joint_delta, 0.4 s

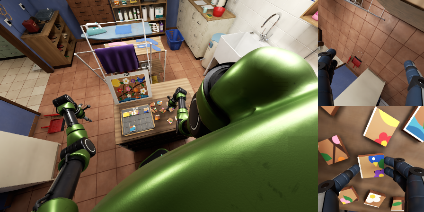R joints 41 7 72 32 -102 52, 402 -428 45, 2 -2 -100, -7 -100 2, 46, tips 0 -30 146, 12 32 147, -12 33 147. L joints 0 37 56 0 -104 0, 728 220 214, 48 0 -88, -88 0 -48, 126, tips 0 75 145, 12 -74 147, -12 -74 147. Torso joints 830. Base. Head -37 61. Camera 88 -41 987, 38 -29 -88, -60 -80 0

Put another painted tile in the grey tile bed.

R402428671368437252483t500511497i500493498m500492499 L500501498500501500500 B500500500 E500500
